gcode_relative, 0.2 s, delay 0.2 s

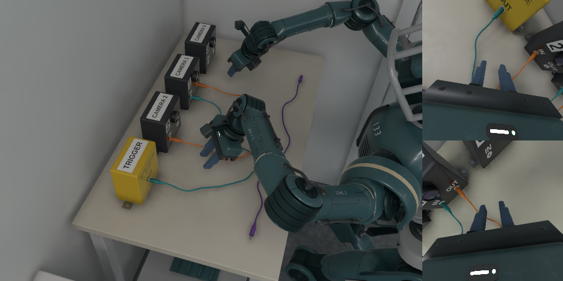R 603 -39 89, 46 -10 -88, -20 -98 1, 28. L 464 316 87, 40 27 -88, 75 -65 14, 28. Base. Camera 21 942 996, 38 -56 -74, -82 -57 1

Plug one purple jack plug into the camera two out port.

T1 G91 G1 X-25.7 Y-25.9 Z-1.5 A-0.2 B0.0 C-13.5 S27.7
T2 G91 G1 X-46.0 Y14.5 Z-1.0 A0.8 B1.5 C12.7 S28.4
